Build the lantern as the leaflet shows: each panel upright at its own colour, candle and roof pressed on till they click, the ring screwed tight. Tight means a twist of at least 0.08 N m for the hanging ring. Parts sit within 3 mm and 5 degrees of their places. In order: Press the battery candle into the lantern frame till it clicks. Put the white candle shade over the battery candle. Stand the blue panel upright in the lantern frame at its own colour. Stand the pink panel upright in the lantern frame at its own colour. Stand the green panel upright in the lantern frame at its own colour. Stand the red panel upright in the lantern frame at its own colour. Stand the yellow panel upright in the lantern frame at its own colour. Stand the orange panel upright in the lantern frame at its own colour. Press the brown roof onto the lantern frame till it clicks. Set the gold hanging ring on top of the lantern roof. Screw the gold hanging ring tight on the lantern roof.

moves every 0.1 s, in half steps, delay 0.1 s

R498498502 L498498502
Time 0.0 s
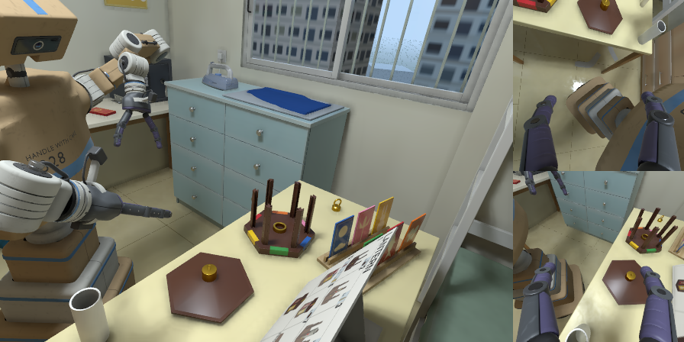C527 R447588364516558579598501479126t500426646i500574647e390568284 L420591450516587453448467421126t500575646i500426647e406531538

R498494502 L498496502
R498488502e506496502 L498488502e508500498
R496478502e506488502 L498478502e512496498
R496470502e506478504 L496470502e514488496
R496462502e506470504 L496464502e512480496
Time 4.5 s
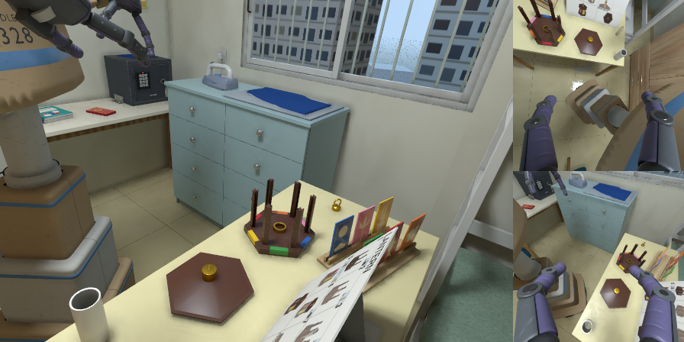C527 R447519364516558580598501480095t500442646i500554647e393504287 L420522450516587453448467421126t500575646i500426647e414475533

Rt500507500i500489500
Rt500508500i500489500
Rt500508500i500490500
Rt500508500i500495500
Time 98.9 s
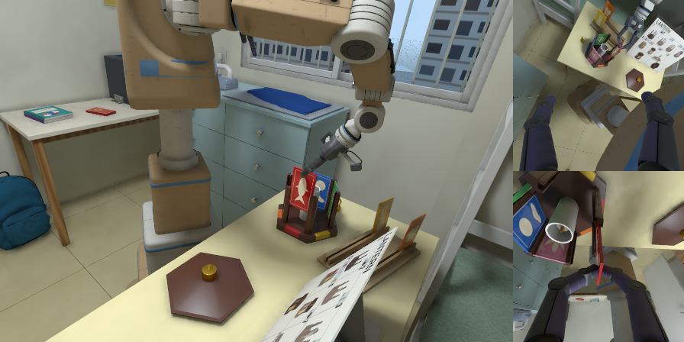C527 R544600433451583527444494417000t500494645i500507646e545504384 L496522509530587461477467408126t500575646i500426647e463475586

R498566498
R498542498
R498518500
R498506498
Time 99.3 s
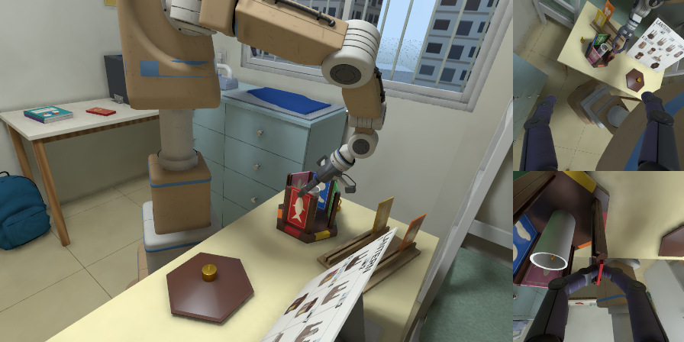C527 R543615433451583527444494417000t500494645i500507646e544514390 L496522509530587461477467408126t500575646i500426647e463475586

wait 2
Rt500517491i500473484
R498498500t500506497i500490496
Rt500499500i500501500
Rt500497500i500503500
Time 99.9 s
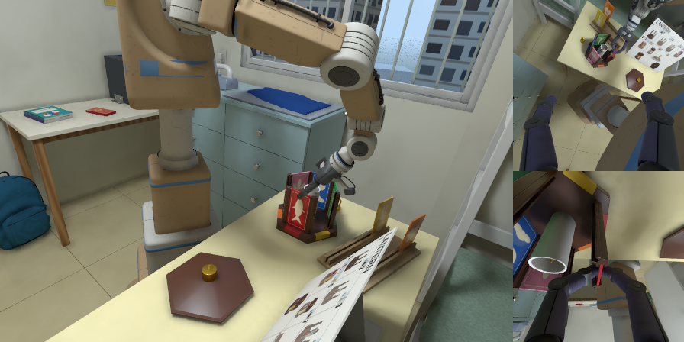C527 R543616433452583527444494417000t500493645i500508646e544515390 L496522509530587461477467408126t500575646i500426647e463475586

Rt500495500i500504500
Rt500485500i500514500
Rt500486501
Rt500491501i500509501
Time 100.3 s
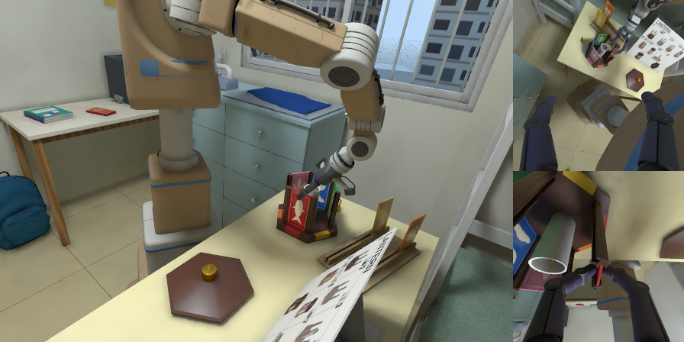C527 R544616433452583527444494417011t500486645i500513646e544515390 L496522509530587461477467408126t500575646i500426647e463475586

hold
Ri500501500
R498494500
R498478500
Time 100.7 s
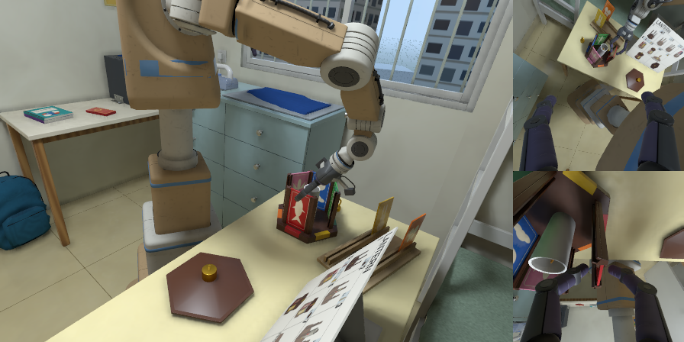C527 R543616433452583527444494417029t500477646i500522647e544515390 L496522509530587461477467408126t500575646i500426647e463475586

R496458500
R496434502500502502500
R498416506500506502500
R498428514498514504500
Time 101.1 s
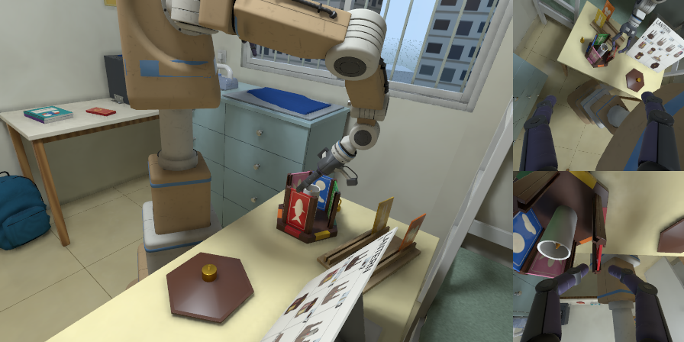C527 R544606433452583528443494418029t500477646i500523646e545510387 L496522509530587461477467409126t500575646i500426647e463475586

R498452524496522506500
R498476534496530510500
R500486540496536510500
R500492540496538510500
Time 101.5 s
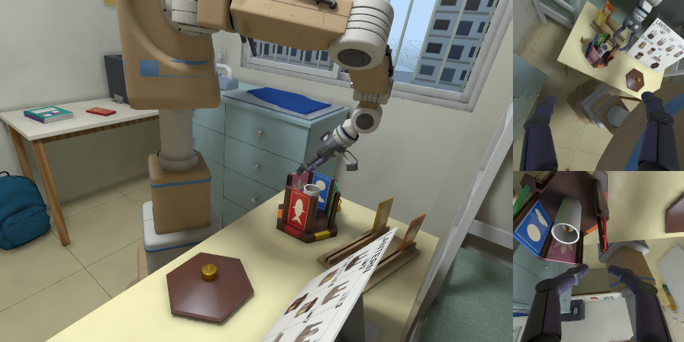C527 R544598439454582534430489429029t500477646i500523646e545505382 L496522509530587461477467408126t500575646i500426647e463475586

R502492538496538510500
R502492538496536510500
R502492536496536510500
R502492534498536512500
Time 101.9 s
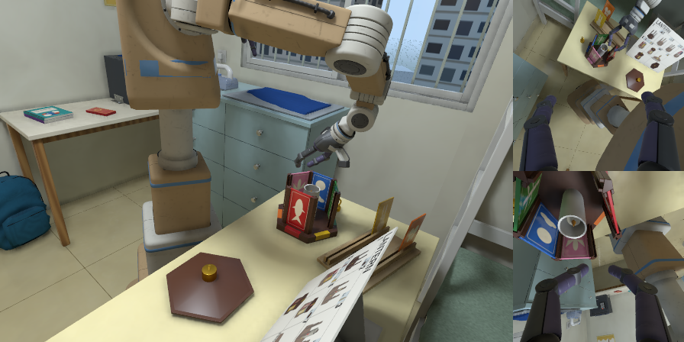C527 R545597447458580543415481451029t500477646i500523646e544508380 L496522509530587461477467408126t500575646i500426647e463475586

R504490534498538514500
R506488532498538514500
R506488530498536512500
R506490530498534512500
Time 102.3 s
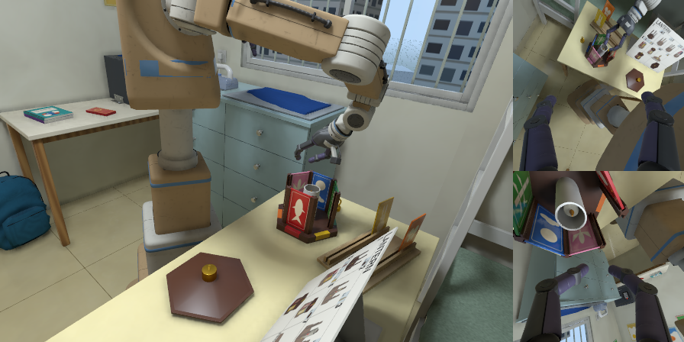C527 R546595455463577552407472476029t500477646i500523646e543511379 L496522509530587461477467408126t500575646i500426647e463475586

R506490528500536514500
R508488526500536516500
R510490524500536516500
R510490524500534516500
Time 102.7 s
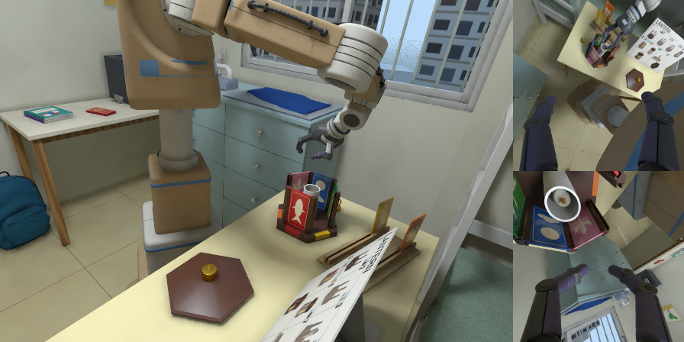C527 R548593461469574559408462500029t500477646i500523646e542514377 L496522509530587461477467408126t500575646i500426647e463475586

R510490524500534516500
R510488522500534518500
R512490518502534518500
R512490518502534518500
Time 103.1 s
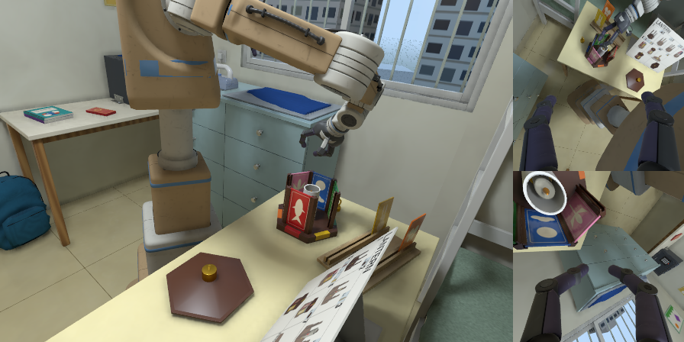C527 R551591466475571566416450522029t500477646i500523646e540517376 L496522509530587461477467408126t500575646i500426647e463475586

R514490516502534516500
R514490514502534518500
R514492514502534518500
R516492512502534520500
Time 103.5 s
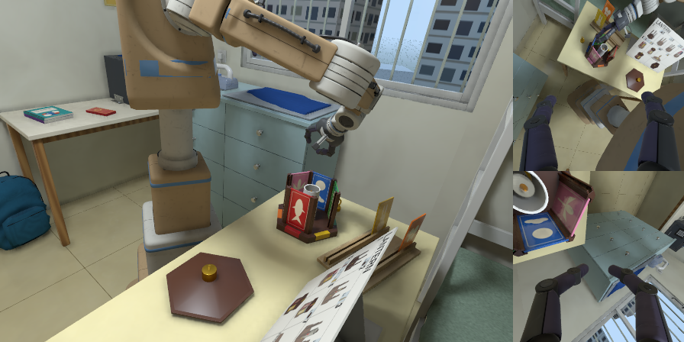C527 R555590469483568572431440541029t500477646i500523646e539520375 L496522509530587461477467408126t500575646i500426647e463475586

R516494510504534520500
R518494510504534518500
R516494508504532520500
R516494506504532520500
